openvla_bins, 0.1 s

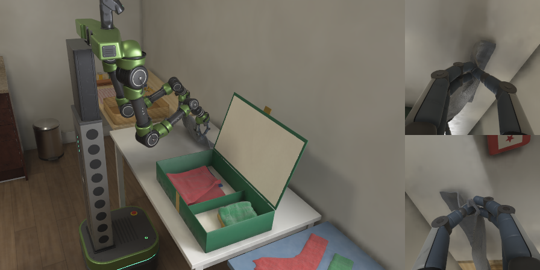R 3 -3 2238, 2 86 51, -95 18 -27, 1, tips 0 -5 145, 12 10 148, -12 16 144. L -121 -161 2447, 3 87 50, 73 -36 58, 0, tips 0 9 145, 12 -6 146, -12 -6 146. Base. Camera 1185, 5 -88 -47

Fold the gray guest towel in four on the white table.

124 132 128 128 128 128 0 128 128 128 128 128 128 128 128 128 124 132 128 127 127 130 0 128 128 128 128 128 128 128 128 128 128 128 128
